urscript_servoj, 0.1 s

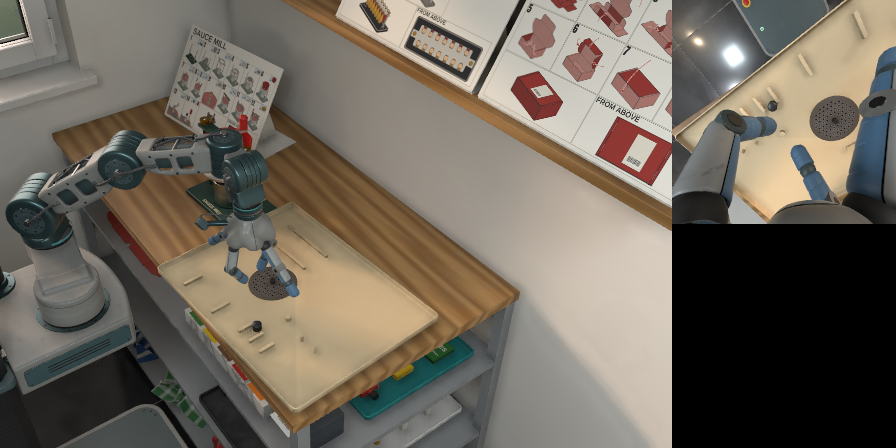R joints -82 125 50 41 46 90 -103, 396 -209 159, -1 1 -100, 98 22 -1, 32, tips 0 -25 158, 124 0 138, 0 25 158, -124 0 138. Torso joints 594. Base. Camera -183 -1283 1263, 47 62 -63, 80 -60 1
servoj([-1.4254, 2.1881, 0.8646, 0.7179, 0.8108, 1.5690, -1.7968])
rq_move(205)
set_thumb([0.000, -0.025, 0.158])
set_index([0.124, 0.000, 0.138])
set_middle([0.000, 0.025, 0.158])
set_ring([-0.124, 0.000, 0.138])
set_torso([0.594])
set_base([0.000, 0.000, 0.0000])

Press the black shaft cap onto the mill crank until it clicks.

servoj([-1.5284, 2.3091, 1.0273, 0.5457, 0.8560, 1.5707, -1.8939])
set_base([0.000, 0.000, 0.0001])
